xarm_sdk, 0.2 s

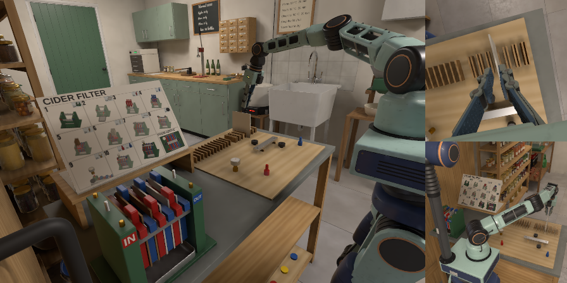R 717 -272 203, 29 1 -96, 3 -100 0, 14. Base. Camera -2 723 486, 65 -66 -38, -72 -69 -4
arm.set_servo_cartesian([717.2, -272.2, 203.2, -179.7, -17.1, 1.9])
arm.set_gripper_position(86)
base.move(0.0, 0.0, 0.0)

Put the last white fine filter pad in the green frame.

arm.set_servo_cartesian([718.6, -273.3, 177.3, -180.2, -17.4, 1.9])
